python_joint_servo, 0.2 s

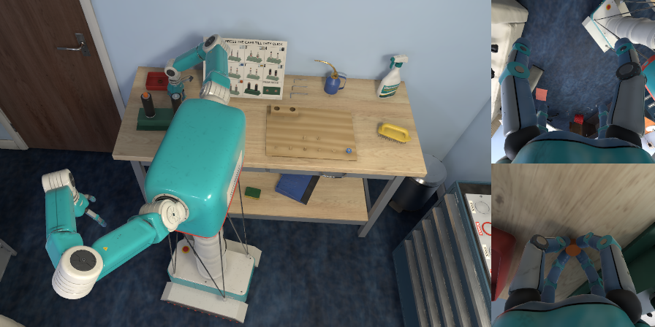R joints 32 84 -69 83 93 -51 -85, 347 -589 16, 0 1 -100, 0 100 1, 16, tips 0 -15 122, 15 0 121, 0 14 121, -15 0 121. L joints 149 91 -128 133 -57 80 -35, 291 308 392, 0 1 -100, 1 -100 -1, 126, tips 0 73 123, 73 0 123, 0 -73 123, -73 0 123. Torso joints 597. Base. Camera -327 734 1552, 12 -55 -83, -97 -26 3
right.servo_j([0.557, 1.475, -1.197, 1.452, 1.623, -0.896, -1.492])
right.gripper.move(0.016)
right.move_thumb(0.000, -0.015, 0.122)
right.move_index(0.015, 0.000, 0.121)
right.move_middle(0.000, 0.014, 0.121)
right.move_ring(-0.015, 0.000, 0.121)
left.servo_j([2.600, 1.582, -2.235, 2.321, -0.991, 1.402, -0.607])
left.gripper.move(0.126)
left.move_thumb(0.000, 0.073, 0.123)
left.move_index(0.073, 0.000, 0.123)
left.move_middle(0.000, -0.073, 0.123)
left.move_ring(-0.073, 0.000, 0.123)
torso.move(0.597)
base.move(0.000, 0.000, 0.000)

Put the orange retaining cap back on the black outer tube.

right.servo_j([0.564, 1.500, -1.189, 1.478, 1.629, -0.912, -1.486])
right.gripper.move(0.001)
right.move_thumb(0.000, -0.006, 0.118)
right.move_index(0.004, 0.000, 0.116)
right.move_middle(0.000, 0.003, 0.116)
right.move_ring(-0.004, 0.000, 0.116)
left.servo_j([2.601, 1.584, -2.235, 2.321, -0.992, 1.403, -0.607])
